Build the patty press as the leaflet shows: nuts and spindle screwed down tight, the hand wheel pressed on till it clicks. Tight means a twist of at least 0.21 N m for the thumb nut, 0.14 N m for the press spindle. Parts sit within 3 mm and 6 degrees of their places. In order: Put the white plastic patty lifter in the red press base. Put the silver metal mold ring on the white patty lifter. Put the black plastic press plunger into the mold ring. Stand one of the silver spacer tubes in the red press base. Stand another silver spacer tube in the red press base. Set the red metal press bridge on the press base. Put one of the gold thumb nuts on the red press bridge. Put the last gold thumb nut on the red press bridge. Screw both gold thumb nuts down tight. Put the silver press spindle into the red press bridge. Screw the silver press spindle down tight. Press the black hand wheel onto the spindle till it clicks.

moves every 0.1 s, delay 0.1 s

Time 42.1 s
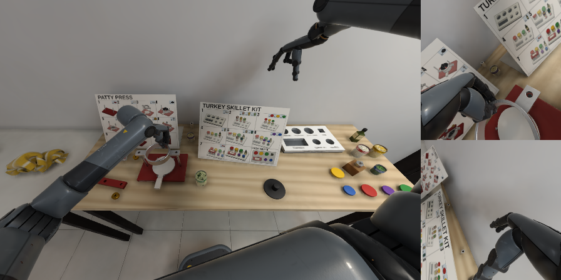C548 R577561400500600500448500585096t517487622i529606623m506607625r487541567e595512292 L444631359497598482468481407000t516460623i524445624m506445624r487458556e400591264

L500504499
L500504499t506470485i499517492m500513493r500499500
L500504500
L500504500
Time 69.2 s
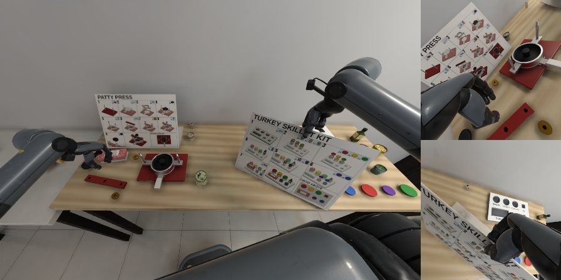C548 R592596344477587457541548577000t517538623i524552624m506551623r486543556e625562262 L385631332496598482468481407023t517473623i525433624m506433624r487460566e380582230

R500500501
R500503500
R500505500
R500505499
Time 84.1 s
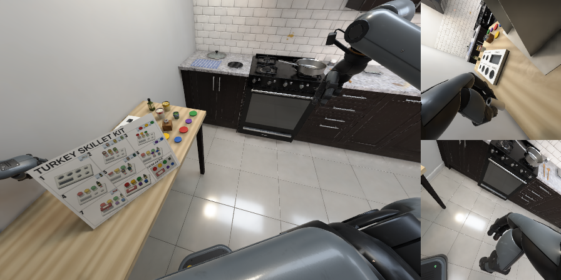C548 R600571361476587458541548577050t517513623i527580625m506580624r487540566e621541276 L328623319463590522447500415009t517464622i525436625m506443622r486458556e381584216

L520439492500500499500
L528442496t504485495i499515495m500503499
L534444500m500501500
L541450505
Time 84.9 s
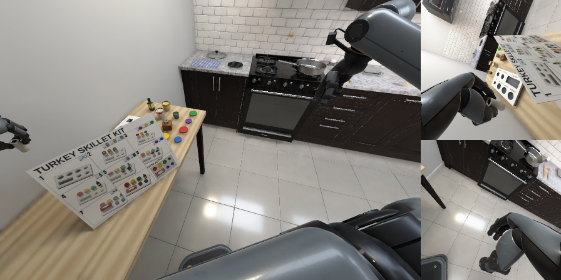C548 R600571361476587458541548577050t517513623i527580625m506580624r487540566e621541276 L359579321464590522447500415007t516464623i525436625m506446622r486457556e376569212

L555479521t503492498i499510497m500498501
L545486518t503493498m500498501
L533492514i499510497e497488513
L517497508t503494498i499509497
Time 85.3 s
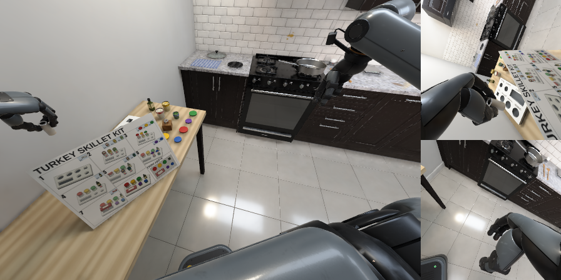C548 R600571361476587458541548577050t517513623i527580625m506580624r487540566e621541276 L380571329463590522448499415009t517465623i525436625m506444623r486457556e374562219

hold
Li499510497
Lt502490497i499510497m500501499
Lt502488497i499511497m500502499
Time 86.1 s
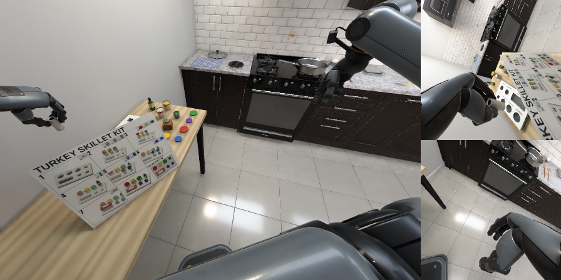C548 R600570361476587458541548577050t517513623i527580625m506580624r487540566e621541276 L382570330464590522447500415008t517465623i525437625m506445622r486457556e374561219

R498499500 L498500499t503490497 B500500530
Lm500499501 B500500535
Li499510497 B500500541
R499500500 L500500499t503491497 B500500546
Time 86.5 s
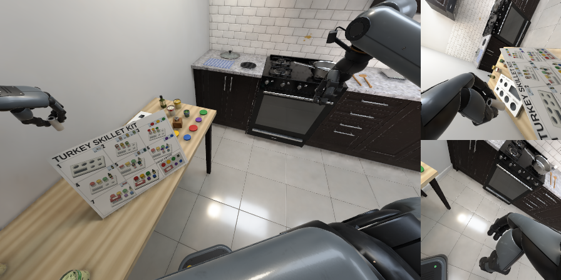C548 R600570361476587458541548577050t517513623i527580625m506580624r487540566e621540276 L382569330464590522447500415008t516466623i525437625m506446622r486457556e374561219

Lt503491498 B500500551
Li499511497 B500500555
Lt502491498 B500500560
B500500565
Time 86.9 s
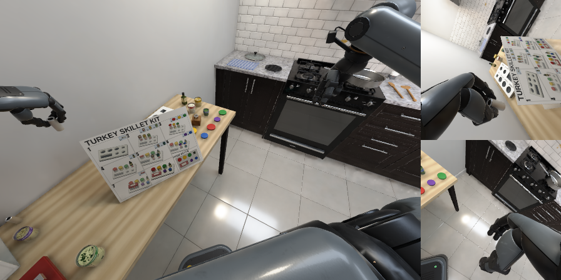C548 R600570361476587458541549577050t517513623i527580625m506580624r487540566e621540276 L382569330464590523447500415009t517466623i525437625m506445623r486457556e374561219

R499500500 L499500499t502492498i499509497m500499500 B500500569
Lt502493498i499508497 B500500573
Lt502494499i499507498m500498501 B500500576
B500500579
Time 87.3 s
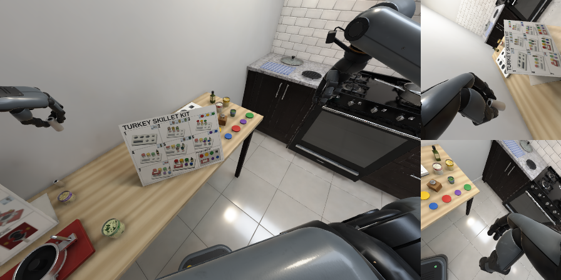C548 R600570361476587458541549577050t517513623i527580625m506580624r487540566e621540276 L382570330464590523447500415009t516467624i525437625m506444623r486457556e374561219

Lt502493498i499508498 B500500580
Li499507498 B500500583
Lt502494498 B500500584
Lt502495499i499506498r500500501 B500500585
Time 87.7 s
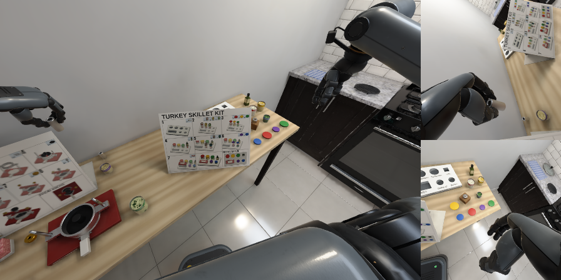C548 R600570361476587458541549577050t517513623i527580625m506580624r487540566e621540276 L382570330464590523447500415010t516467624i525437625m506443624r486457556e374561219

Lt502494499i499507498 B500500585
Lt502492498 B500500585
B500500584
B500500583
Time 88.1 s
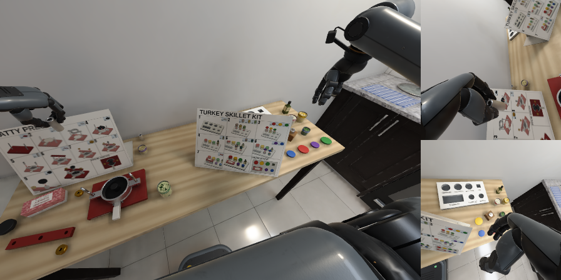C548 R600570361476587458541549577050t517513623i527580625m506580624r487540566e619540280 L382570330464590523447500415010t517467624i525438625m506443624r486457557e374561215

Lt502493498 B500500581
B500500579
B500500576
B500500573
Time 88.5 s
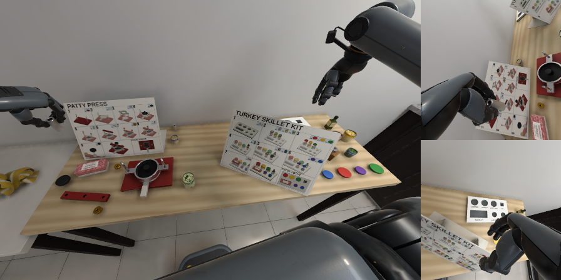C548 R600570361476587458541549577050t517513623i527580625m506580624r487540566e619540279 L382570330464590523447500415010t517467624i525437625m506443624r486457557e374561215

B500500569
B500500565
B500500561
B500500556
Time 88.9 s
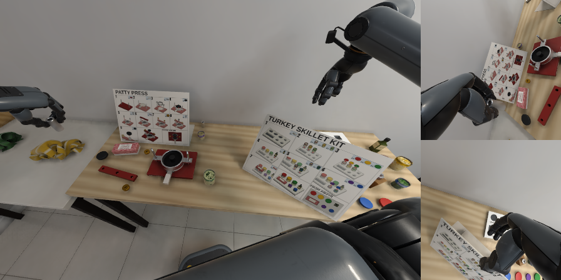C548 R600570361476587458541548577050t517513623i527580625m506580624r487540566e621540276 L382570330464590523447500415010t517467624i525437625m506443624r486457557e374561219

B500500551
R501500500 L501499500 B500500545
B500500540
R501500499 B500500534
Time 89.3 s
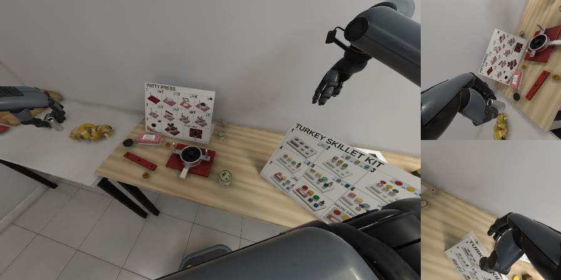C548 R600570361477587458542548577050t517513623i527580625m506580624r487540566e620540278 L382569330464590523447500415010t517467624i525437625m506443624r486457557e374561217

R501500499 L501500501 B500500529
B500500522
R501500500 B500500516
R502500499 L501499500 B500500509
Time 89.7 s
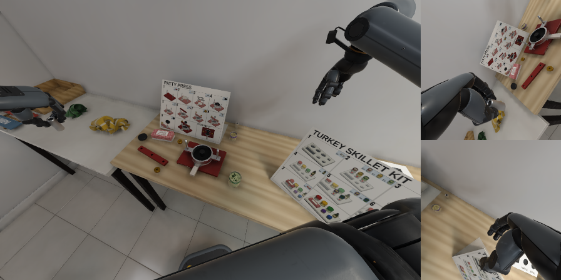C548 R600570361476588458542548577050t517513623i527580625m506580624r487540566e621540276 L382570330464590523447500415010t517467624i525437625m506443624r486457557e374561219

hold
hold
L501500500
hold
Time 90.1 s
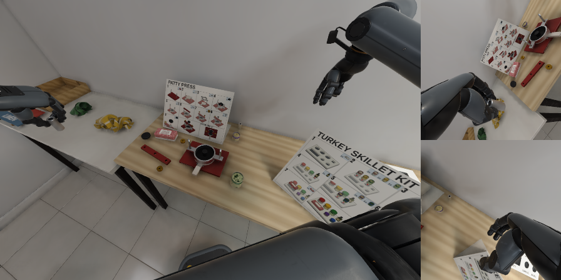C548 R600570361476587458541548577050t517513623i527580625m506580624r487540566e621541276 L383569330464590523447500415010t517467624i525437625m506443624r486457557e374561219

hold
hold
L517500507500499499500
L536501515499498498500
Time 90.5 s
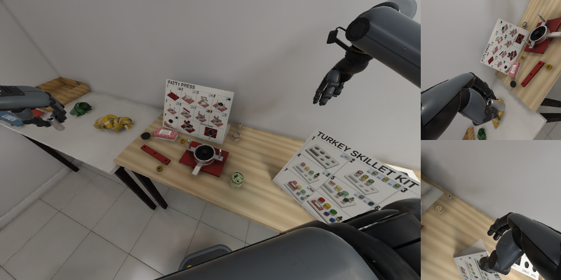C548 R600570361476587458541548577050t517513623i527580625m506580624r487540566e621541276 L383569330464590523447500415010t517467624i525437625m506443624r486457557e374561219

L550503522499498497500
L558506525499497497500
L561508526499497497500
L561509526499497496500
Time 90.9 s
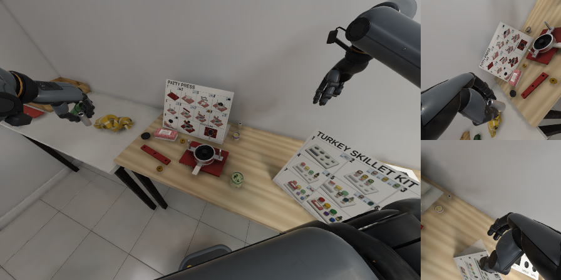C548 R600570361476588458542548577050t517513623i527580625m506580624r487540566e621541276 L402571339466592520451500413010t517467624i525437625m506443624r486457557e375561233

L560512525499497496500
L559515524499497496500
L559518524499497496500
L558522525500497497500
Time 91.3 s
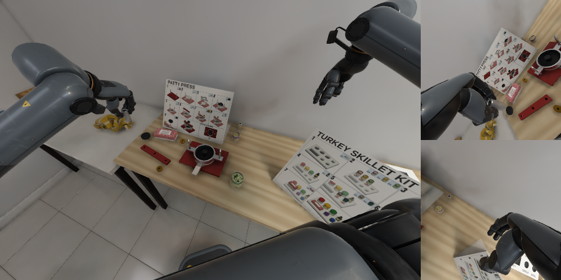C548 R600570361477588458542548577050t517513623i527580625m506580624r487540566e621541276 L429576350470594516456501410010t517467624i525437625m506443624r486457557e382566255

L556526524500497497500
L553531522500498496500
L548538520500498496500
L543545518500498497500
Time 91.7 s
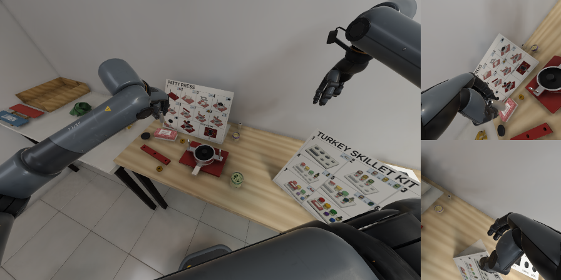C548 R600570361476588458542548577050t517513623i527580625m506580624r487540566e621541276 L453588361473595514460502408010t517467624i525437625m506443624r486457557e395572272

L535552515500498498500
L526556512500498498500
L514550507
L505538503
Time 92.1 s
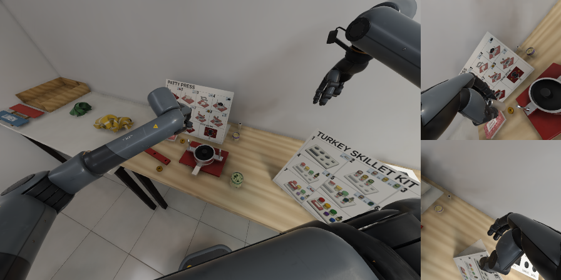C548 R600570361476588458541548577050t517513623i527580625m506580624r487540566e621541276 L470609368476596512463502407010t517467624i525437625m506443624r486457557e408581279

L500521500
hold
hold
hold
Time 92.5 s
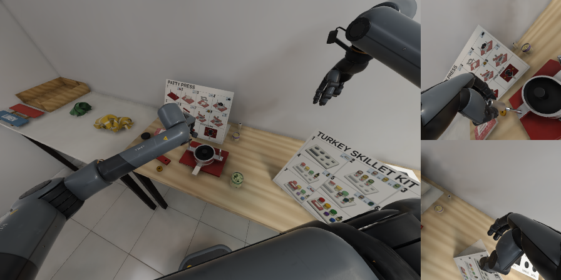C548 R600570361476587458541548577050t517513623i527580625m506580624r487540566e621541276 L472620369476596512463503407010t517467624i525437625m506443624r486457557e410586278

hold
hold
L498500500
hold
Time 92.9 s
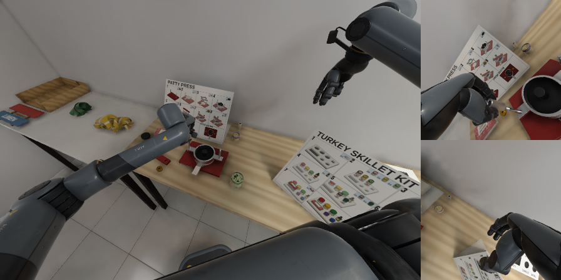C548 R600570361476587458541548577050t517513623i527580625m506580624r487540566e621541276 L471620369476596513463503407010t517467624i525437625m506443624r486457557e410586277

hold
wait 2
L501500499
L502501499
L501503499
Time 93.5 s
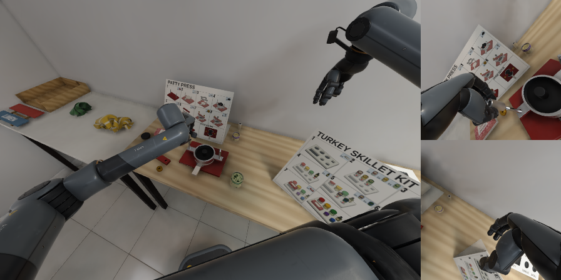C548 R600570361476587458541548577050t517513623i527580625m506580624r487540566e621541276 L471620368476596513463503407010t517467624i525437625m506443624r486457557e409586277

L500504499
L500505500
L500505500
L500505500
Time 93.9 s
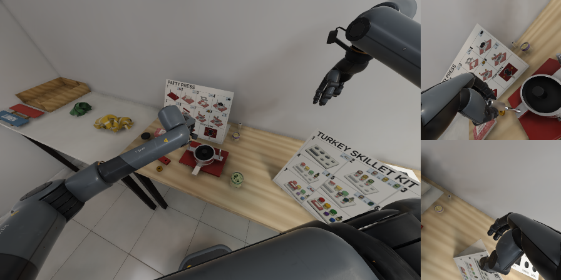C548 R600570361476587458541548577050t517513623i527580625m506580624r487540566e621541276 L471622368476596512463503407010t517467624i525437625m506443624r486457557e410587277

L500505500t501493498r500500499
L500504499
L500504499
L500505500m500501499
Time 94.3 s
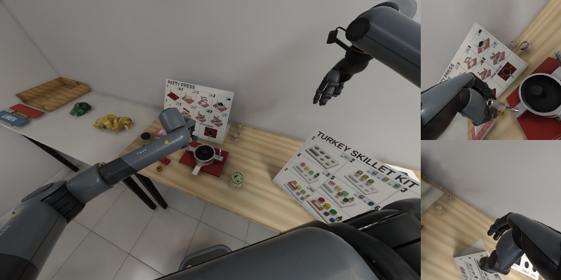C548 R600570361476587458541548577050t517513623i527580625m506580624r487540566e621541276 L472624368476596513463503407010t516467623i525437625m506443624r486457556e410588276

L500505500i499508497
L500505500
L500505500t502492498
L500505500t502490498i499509498m500501500
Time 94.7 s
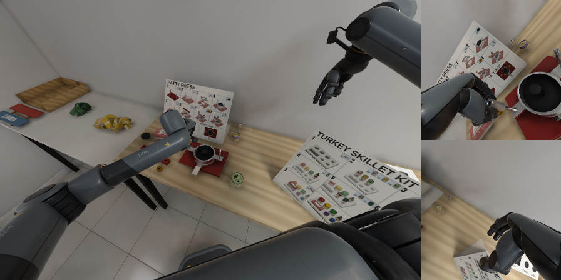C548 R600570361476587458541548577050t517513623i527580625m506580624r487540566e621541276 L472626368476596513463503407010t516467623i525438624m506444623r486457556e410589276

L500505500t503488497m500502500
L500500500i499510497
L500496500
hold
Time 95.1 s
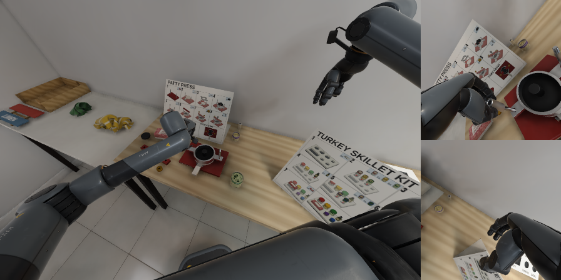C548 R600570361476587458541548577050t517513623i527580625m506580624r487540566e621541276 L472627368476596513463503407008t515466623i525437625m506445623r486457556e411589276

hold
hold
hold
L499500500t503492498i499509497m500499500
Lt503494499i499507498
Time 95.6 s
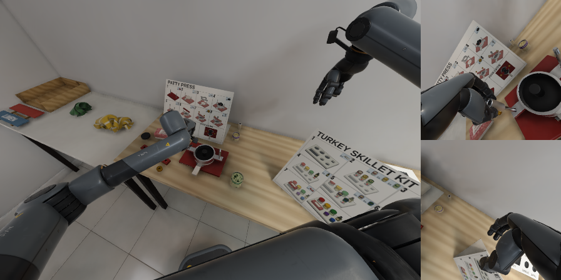C548 R600570361476587458541548577050t517513623i527580625m506580624r487540566e621541276 L472626368476596513463503407008t515466624i525438625m506445623r486457556e410589276

Lt503495499i499506498m500498501r500500501
L500501499t502496499m500498501r500500502
L500504499i500505499m500498501r500501503
L500505500t501496499r500501503
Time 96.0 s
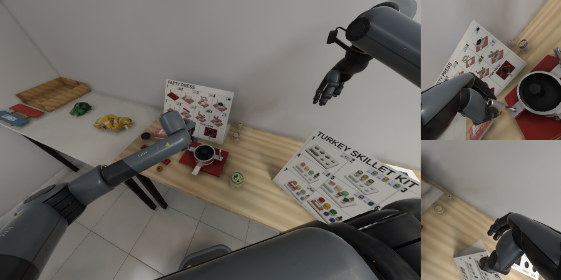C548 R600570361476587458541548577050t517513623i527580625m506580624r487540566e621541276 L471627368476596513463503407010t516467624i525438625m506444623r486457557e410589276

L500504500r500501503
L500503500m500499500
hold
Lr500500501
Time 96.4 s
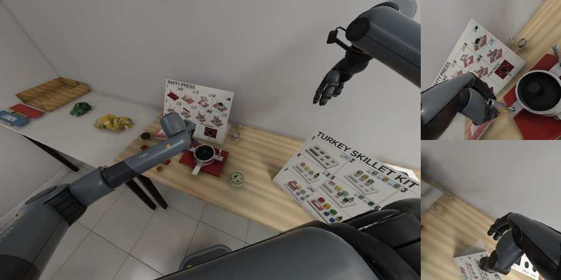C548 R600570361476587458541548577050t517513623i527580625m506580624r487540566e621541276 L471629368476596513463503407011t516468624i525437625m506442624r487459561e411590275

hold
Lt501495499
hold
L500499499
hold
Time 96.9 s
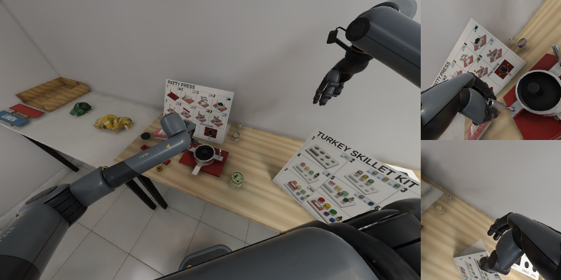C548 R600570361476587458541548577050t517513623i527580625m506580624r487540566e621541276 L471629368476596513463503407011t516468624i525437625m506442624r487459562e411590275

hold
L500516500
L500532500t501496499
L500531499
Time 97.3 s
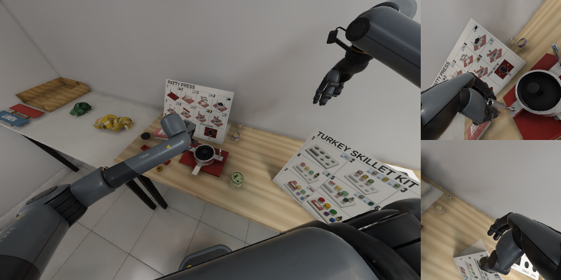C548 R600570361476587458541548577050t517513623i527580625m506580624r487540566e621541276 L471633368476596513463503407011t516467624i525437625m506442624r487459562e412592274

L500521499
L501511499
hold
hold
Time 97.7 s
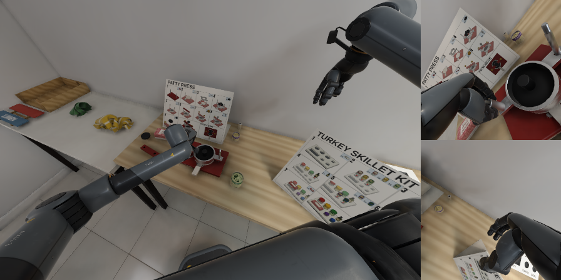C548 R600570361476587458541548577050t517513623i527580625m506580624r487540566e621541276 L472641368476596513463503407011t516467624i525437625m506442624r487459562e413594273

Lt502495499
Lt501496499i500504499
Lt500499500i500501500
Lt500501500i500499500
Lt500502500i500499500m500498500
Lt500502500i500498500m500497500
Lt500503500i500498500m500497500
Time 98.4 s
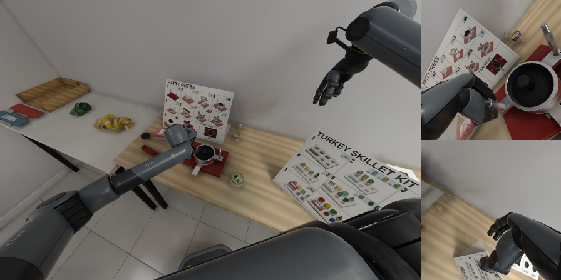C548 R600570361476587458541548577050t517513623i527580625m506580624r487540566e621541276 L472641368476596513463503407013t516469624i525436626m506441624r487459562e413594273

Lt501506500i500495500m500494501r500500501
L499500500t501508499i501493499m500491500r500501503
Lm500492500r500501504
Li500497499
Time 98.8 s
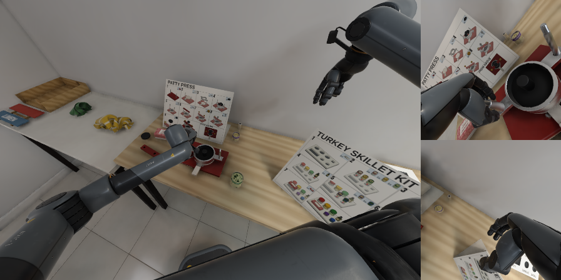C548 R600570361476587458541548577050t517513623i527580625m506580624r487540566e621541276 L472641368476596513463503407024t516474624i525431625m506435624r487459563e413594273

Lt500501500m500497500r500500502
hold
Lr500500501
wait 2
R488507505500497499500t500506501i500495500m500495500 L500481500
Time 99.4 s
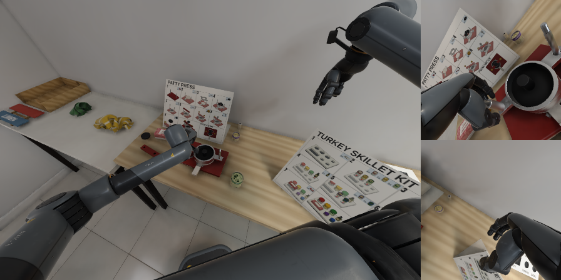C548 R600570361476587458541548577050t517513623i527580625m506580624r487540566e621541276 L471641368476596513463503407032t516477623i526428624m506429624r487460567e413594273

R477515511501494498500 L499462499
R477517513502492497500i500495500m500495500e494485508 L494452498e488481507
R481517512502491496500t500501500i500499500m500500501e498511513 L489449495500500501500i500501500
R478523517504485495500t500508499i500496500m500497500r500500499e499532521 L479450490
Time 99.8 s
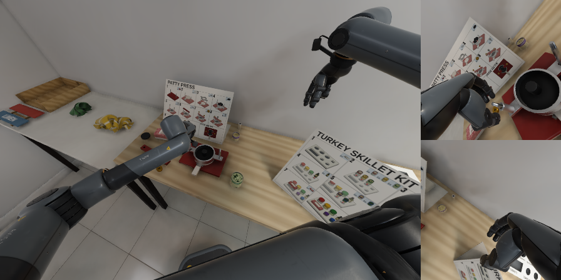C548 R594576364483588457537547580040t517518624i526575625m506575624r487540566e619535278 L471628368476596513463503407032t516477623i526428624m506429624r487460567e410590275

R473534524506477493500t500502500i500498500m500498500r500500501e496537524 L466455484
R470539527508472491500t500506499i500497500m500496499r500500499e492538525 L453467479
R470539527509471491500t500498500i500501500m500499500r500500501e491538519 L443480474
R473539525510471492500i500501500m500501500e491532515 L438491472
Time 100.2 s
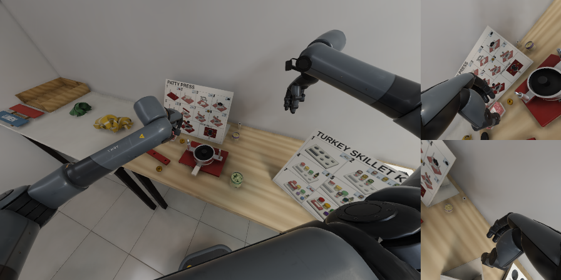C548 R582592375509593463509536593032t517523623i526572625m506572624r487540566e615554290 L453608360476596513463503407032t516477623i526429624m506429624r487460567e393581264

R476540525511470493500i500501500e493524509 L439500471
R479541526511470494500m500501500 L440507471
R480542526512471496500 L441512472
R480543528513471497500 L449514477
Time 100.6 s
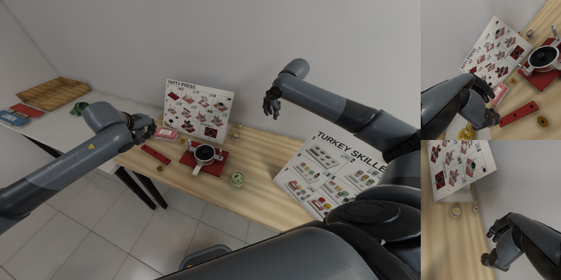C548 R573606386528594483474524594036t517521623i526573625m506573624r487540567e613562295 L431607349476596513463503407032t516477623i526429624m506429624r487460567e382578248

R479544529513471498500 L462512482500500500500
R478544531512472499500 L477508490
R478544532512473500500 L491504497
R478543534511477501500
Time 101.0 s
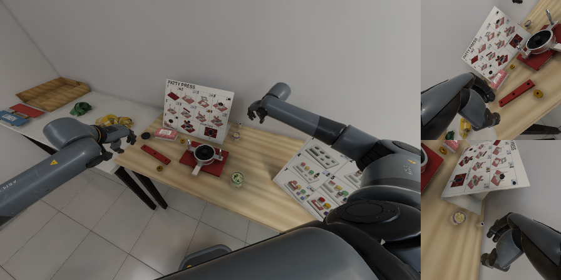C548 R562627402532593517433509574036t517521623i526573625m506573624r487540567e605576299 L414612340476596513463504407032t516477623i526429624m506429624r487460567e377572231

R476540535509481502500
R477533531506487502500 L500500500
R481523524504493501500
R489512514
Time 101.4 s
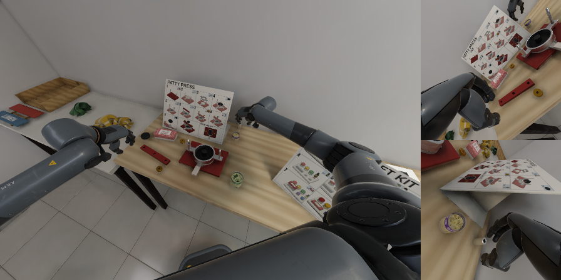C548 R550643416523591534416501555036t517521623i526573625m506573624r487540567e591583307 L413613340476596513463503407032t516477623i526429624m506429624r487460567e377572231

R497505505
R502501501501500500500
hold
hold
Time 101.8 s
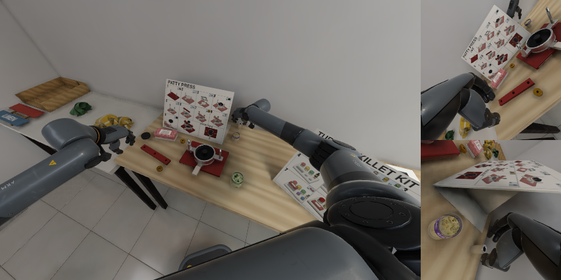C548 R548645419523591536416500554036t517521623i526573625m506573624r487540567e589584309 L413612340476596513463503407032t516477623i526429624m506429624r487460567e377572231

R503502502
R506504505
R506508505
R503514502
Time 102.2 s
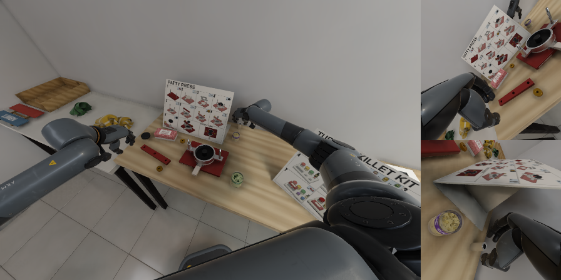C548 R550647420523591536416500554036t517521623i526573625m506573624r487540567e588584309 L413613340476596513463503407032t516477623i526429624m506429624r487460567e377572231

R501517500
R501515499
R500509499
R499504500
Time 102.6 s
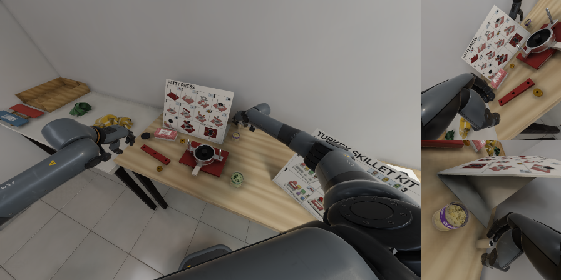C548 R550653420523591535416500554036t517521623i526573625m506573624r487540567e586586309 L413612340476596513463503407032t516477623i526429624m506429624r487460567e377572231

hold
hold
hold
Rt500506500i499494500m500494500
R499500501t500511500i499489500m500489500
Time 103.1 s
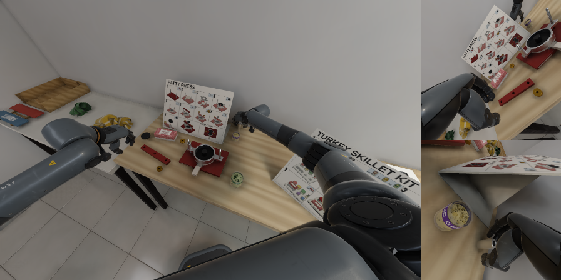C548 R550654420523591536416500554036t517521623i526573625m506573624r487540567e585587310 L413612340476596513463503407032t516477623i526429624m506429624r487460567e377572231

Rt500511500i499488500m500488500
Rt500502500i500499500m500499500
Rt501512497i500494498m500494498r500500498
Rt503523491i499489496m500490495r500500497
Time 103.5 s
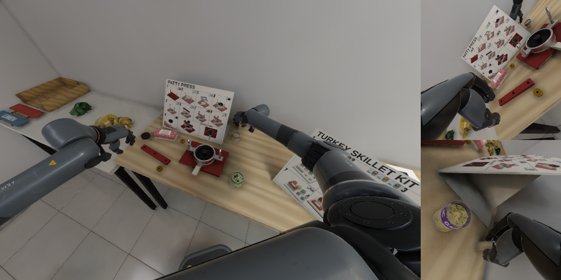C548 R550654420523591536416500554016t517531623i525564624m506563624r487540567e585587310 L413613340476596513463503407032t516477623i526429624m506429624r487460567e377572231

Rt504531487i499483494m500484493
Rt504527488i499482494m500489495r500500497
Rt503519493i499484495m500494498r500500497
Rt503514495m500500501r500500497
